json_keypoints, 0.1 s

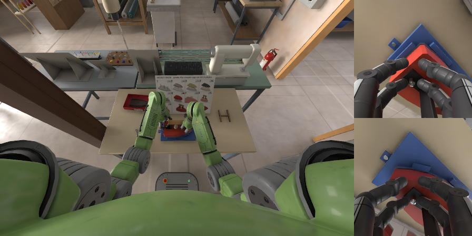R 444 -73 89, 8 8 -99, -69 73 0, 14, tips 18 -15 147, 18 15 147, -18 15 147, -18 -15 147. L 470 85 90, -9 -8 -99, 69 -73 -1, 13, tips 18 15 146, 18 -14 146, -18 -15 146, -18 15 147. Base. Head 0 60. Camera 100 0 827, 50 0 -87, 0 -100 0
{"right": {"points": [434.6, -82.7, 208.7, 455.5, -85.8, 89.4, 431.9, -60.8, 89.5], "thumb": [18.3, -15.5, 146.6], "index": [18.4, 14.9, 146.6], "middle": [-18.4, 14.9, 146.6], "ring": [-18.4, -15.0, 146.5]}, "left": {"points": [480.7, 94.0, 209.1, 481.3, 72.7, 89.9, 458.4, 96.9, 90.1], "thumb": [18.3, 14.9, 146.3], "index": [18.4, -14.4, 146.2], "middle": [-18.4, -15.2, 146.5], "ring": [-18.4, 15.0, 146.6]}, "base": [0.0, 0.0, 0.000], "head": [0.001, 1.049]}

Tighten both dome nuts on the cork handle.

{"right": {"points": [447.9, -90.7, 210.1, 468.1, -83.5, 90.7, 434.2, -72.7, 90.9], "thumb": [18.3, -16.0, 146.7], "index": [18.4, 15.7, 146.7], "middle": [-18.4, 15.9, 146.6], "ring": [-18.4, -16.1, 146.5]}, "left": {"points": [464.7, 102.3, 209.5, 477.0, 84.1, 90.3, 444.2, 94.4, 90.3], "thumb": [18.2, 15.3, 146.3], "index": [18.4, -15.2, 146.2], "middle": [-18.4, -16.5, 146.4], "ring": [-18.4, 16.7, 146.9]}, "base": [0.0, -0.1, 0.000], "head": [0.001, 1.047]}
